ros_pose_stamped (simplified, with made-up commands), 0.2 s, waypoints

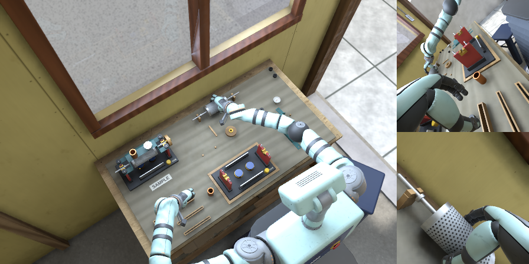R 764 -107 49, 30 1 -95, 95 0 30, 61, tips 13 2 105, 20 76 106, 5 76 105. L 414 291 132, 0 -1 -100, -36 93 -1, 43, tips 13 -11 104, 21 -67 105, 5 -67 105. Base. Camera 45 435 1609, 37 -22 -90, -55 -83 -3
right_pose: {position: {x: 0.7644, y: -0.1070, z: 0.0495}, orientation: {x: 0.698, y: 0.700, z: 0.108, w: 0.105}}
right_gripper: {position: 0.0609}
right_thumb: {thumb_x: 0.0130, thumb_y: 0.0024, thumb_z: 0.1047}
right_index: {index_x: 0.0198, index_y: 0.0761, index_z: 0.1057}
right_middle: {middle_x: 0.0053, middle_y: 0.0757, middle_z: 0.1053}
left_pose: {position: {x: 0.4142, y: 0.2909, z: 0.1323}, orientation: {x: -0.184, y: 0.983, z: -0.003, w: 0.001}}
left_gripper: {position: 0.0431}
left_thumb: {thumb_x: 0.0127, thumb_y: -0.0113, thumb_z: 0.1044}
left_index: {index_x: 0.0205, index_y: -0.0667, index_z: 0.1054}
left_middle: {middle_x: 0.0052, middle_y: -0.0672, middle_z: 0.1052}
base: {forward: 0.0000, left: 0.0000, turn_left: 0.000}

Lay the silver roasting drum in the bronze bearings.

right_pose: {position: {x: 0.7645, y: -0.1070, z: 0.0496}, orientation: {x: 0.698, y: 0.700, z: 0.108, w: 0.105}}
right_gripper: {position: 0.0516}
right_thumb: {thumb_x: 0.0131, thumb_y: 0.0082, thumb_z: 0.1046}
right_index: {index_x: 0.0198, index_y: 0.0713, index_z: 0.1056}
right_middle: {middle_x: 0.0053, middle_y: 0.0750, middle_z: 0.1054}
left_pose: {position: {x: 0.4143, y: 0.2910, z: 0.1322}, orientation: {x: -0.184, y: 0.983, z: -0.003, w: 0.001}}
left_gripper: {position: 0.0432}
left_thumb: {thumb_x: 0.0128, thumb_y: -0.0108, thumb_z: 0.1044}
left_index: {index_x: 0.0205, index_y: -0.0669, index_z: 0.1054}
left_middle: {middle_x: 0.0051, middle_y: -0.0667, middle_z: 0.1051}
base: {forward: -0.0001, left: -0.0002, turn_left: 0.000}
